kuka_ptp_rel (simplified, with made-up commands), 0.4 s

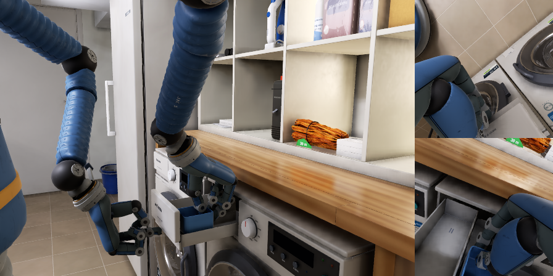R joints 81 -15 46 71 44 51 -51, 648 227 793, 2 18 -98, 100 -7 1, 0, tips 26 62 197, 41 84 199, 11 87 199, -19 69 90. L joints 65 40 38 111 -13 63 128, 507 310 726, 96 -10 -25, 25 -5 97, 0, tips 37 -70 129, 32 -77 199, 10 -70 120, -18 -64 107. Torso joints 432. Camera 231 -592 1162, 45 88 -15, 89 -45 0

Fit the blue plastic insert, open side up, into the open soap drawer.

R: PTP_REL {A1 -2.90, A2 0.16, A3 0.62, A4 -2.63, A5 -1.75, A6 -0.26, A7 -1.17}
L: PTP_REL {A1 0.18, A2 0.09, A3 -0.03, A4 0.27, A5 0.10, A6 0.09, A7 -0.12}
SET_torso({t1 -1.7})
